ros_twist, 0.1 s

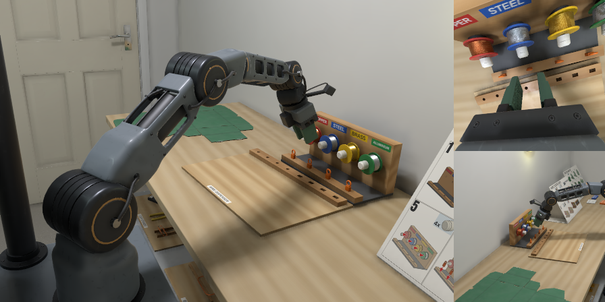R 675 262 930, 44 -3 -90, -5 -100 1, 30. Base. Camera -4 -639 1314, 40 84 -37, 90 -43 2

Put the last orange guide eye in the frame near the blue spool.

twist: {linear: {x: -0.041, y: -0.005, z: 0.071}, angular: {x: 0.00, y: 0.00, z: 0.00}}
gripper: {position: 0.030}
cmd_vel: {linear: {x: 0.000, y: 0.000}, angular: {z: 0.00}}
